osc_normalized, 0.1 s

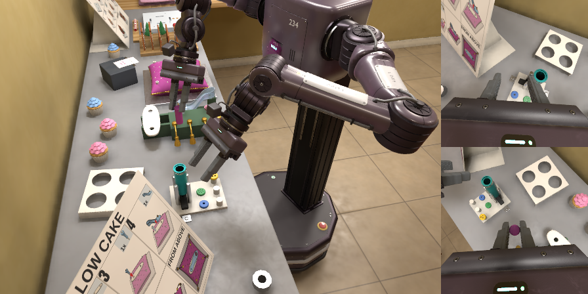R 518 15 205, 42 31 -85, 59 -80 0, 20. L 564 224 164, 69 0 -72, 0 -100 0, 50. Base. Camera 816 735 740, -39 -64 -66, -85 52 -1

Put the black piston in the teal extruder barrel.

[0.002, 0.008, 0.001, 0.000, 0.000, 0.000, 0.69, -0.032, 0.144, -0.017, 0.000, -0.009, 0.079, -0.09, 0.000, 0.000, 0.000]
